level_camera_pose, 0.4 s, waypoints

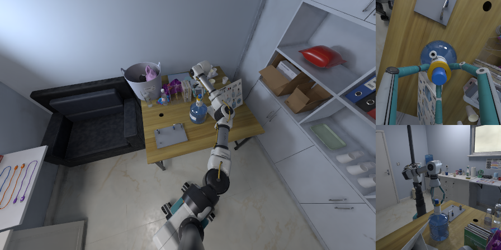R 106 812 801, -1 100 0, -16 0 99, 53, tips 0 -30 198, 29 18 199, -29 18 199. Base. Head -43 57. Camera 1126, 0 85 53, 100 0 0
R527703450499600500484500599053t500500500i500500500m500500500 B500500500 E500500

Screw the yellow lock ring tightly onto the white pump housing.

R526703450499600500574501567038t500518496i471485491m529484490
